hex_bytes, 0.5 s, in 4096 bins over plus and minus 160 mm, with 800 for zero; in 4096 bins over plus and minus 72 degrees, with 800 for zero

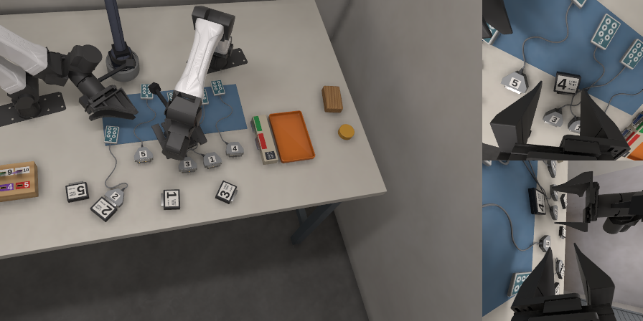R -142 1089 662, 70 30 -65, 25 -95 -17, 40. L -35 1118 642, -9 97 21, 87 -2 50, 71. Camera 1984, 13 89 44, 99 -15 0

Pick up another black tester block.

80080080080080080077482C88F8A97FE8037EF0E1
